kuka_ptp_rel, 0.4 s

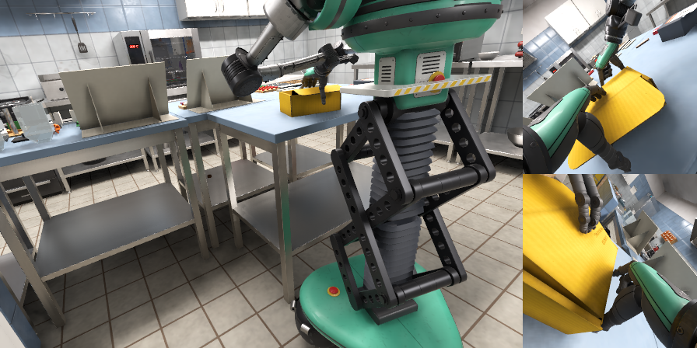R joints 62 13 -45 42 90 -68 -84, 624 -42 930, 19 20 -96, 0 98 21, 69, tips 15 -11 123, 15 103 125, 6 43 74, -10 40 66, -22 39 59. L joints 44 37 -75 124 -6 -78 75, 441 13 943, 35 -6 -93, -92 13 -36, 96, tips 16 26 116, 21 -118 116, 4 -119 117, -12 -120 114, -29 -116 93. Torso joints 328. Base. Camera -605 547 1117, 89 -22 -40, -28 -95 -9

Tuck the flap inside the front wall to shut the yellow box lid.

R: PTP_REL {A1 -0.18, A2 0.22, A3 -0.04, A4 0.60, A5 -0.07, A6 0.06, A7 0.32}
R: GRIP(69.4)
L: PTP_REL {A1 1.27, A2 -0.81, A3 2.00, A4 0.83, A5 6.38, A6 -3.26, A7 -2.70}
L: SET_thumb({thumb_x -1.1, thumb_y 0.2, thumb_z -0.1})
